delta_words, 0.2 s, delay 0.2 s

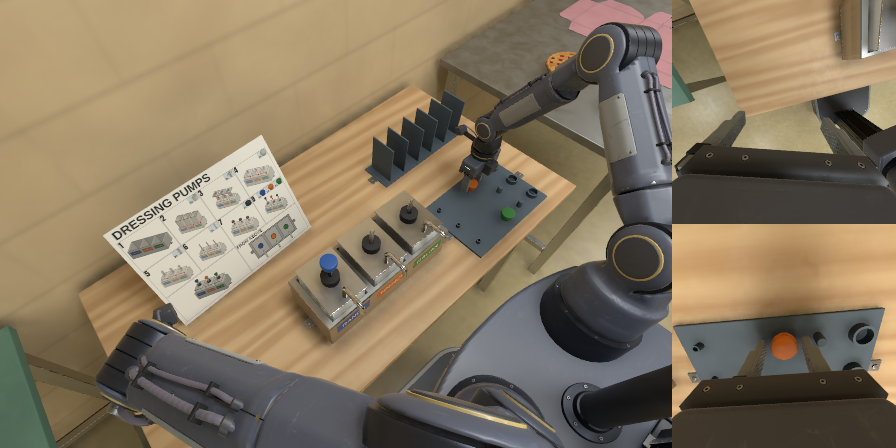R 362 880 718, 0 100 0, 76 0 65, 51. L -206 602 90, 0 100 0, 94 0 34, 110. Base. Camera 906, -4 83 55, 100 5 0

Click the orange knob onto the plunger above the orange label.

R down 5 tipaway 0 L right 0 B500500500
